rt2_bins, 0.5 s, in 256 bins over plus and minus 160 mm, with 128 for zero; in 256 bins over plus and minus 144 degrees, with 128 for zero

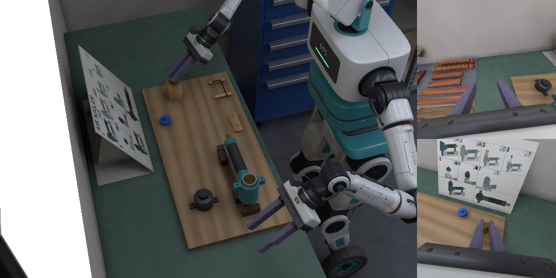R 578 -291 118, 73 13 -67, 17 -99 0, 15. L 531 491 234, 77 5 -64, 6 -100 0, 60. Base. Camera 817 1167 1487, -16 -63 -76, -96 27 -3

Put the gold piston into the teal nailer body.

0 128 128 140 128 128 128 255 128 128 128 128 128 128 135 128 128 128
